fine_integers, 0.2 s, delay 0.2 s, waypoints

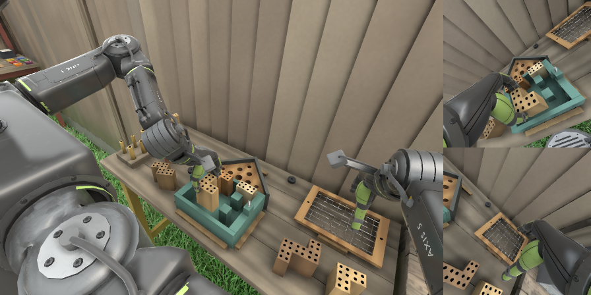R 473 -433 190, -1 -1 -100, 98 18 -1, 96, tips 15 -12 123, 21 106 124, 4 106 125, -13 107 122, -28 104 102. L 348 -86 151, 0 -1 -100, -100 -1 0, 53, tips 15 -12 124, 23 -80 125, 6 -80 125, -10 -42 56, -22 -42 51. Base. Camera 35 -378 593, 63 48 -60, 61 -79 1
47255,-43301,18974,-20094,-24079,233,9600,1496,-1203,12307,2110,10565,12424,396,10633,12532,-1254,10669,12162,-2815,10436,10223,34794,-8592,15084,22255,-22035,59,5277,1501,-1197,12447,2336,-7969,12529,632,-7979,12550,-1004,-4235,5598,-2183,-4163,5057,0,0,0

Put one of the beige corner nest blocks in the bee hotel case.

47295,-43258,18975,-20091,-24080,238,9600,1492,-1200,12307,2112,10562,12425,393,10631,12533,-1256,10666,12164,-2816,10434,10224,34830,-8312,14684,22249,-22031,57,3926,1787,-4804,11626,2167,-6122,12216,575,-6149,12090,-1058,-4183,5660,-2063,-3989,5179,-2,5,0
